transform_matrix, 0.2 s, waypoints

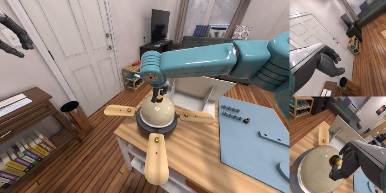R 539 -70 236, 1 3 -100, 77 -64 -1, 27, tips 17 19 107, 16 76 107, 6 44 71. L 507 388 466, 34 1 -94, -94 -5 -34, 26, tips 15 -26 124, 21 -68 125, 5 -68 125. Base. Head 0 39. Camera 174 0 543, 78 0 -63, 0 -100 0
right matrix: 0.642 0.766 0.014 0.539 0.766 -0.643 0.027 -0.070 0.029 -0.006 -1.000 0.236; gripper: 0.027; thumb: 0.017 0.019 0.107; index: 0.016 0.076 0.107; middle: 0.006 0.044 0.071
left matrix: 0.050 -0.938 0.343 0.507 -0.999 -0.050 0.012 0.388 0.006 -0.343 -0.939 0.466; gripper: 0.026; thumb: 0.015 -0.026 0.124; index: 0.021 -0.068 0.125; middle: 0.005 -0.068 0.125
base: 0.000 0.000 0.000
head: 0.000 0.681

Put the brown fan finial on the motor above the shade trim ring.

right matrix: 0.643 0.766 0.015 0.539 0.765 -0.643 0.027 -0.070 0.030 -0.006 -1.000 0.264; gripper: 0.026; thumb: 0.016 0.019 0.107; index: 0.016 0.075 0.108; middle: 0.006 0.044 0.074
left matrix: 0.048 -0.940 0.339 0.507 -0.999 -0.045 0.015 0.388 0.002 -0.339 -0.941 0.466; middle: 0.005 -0.067 0.125
head: -0.013 0.696
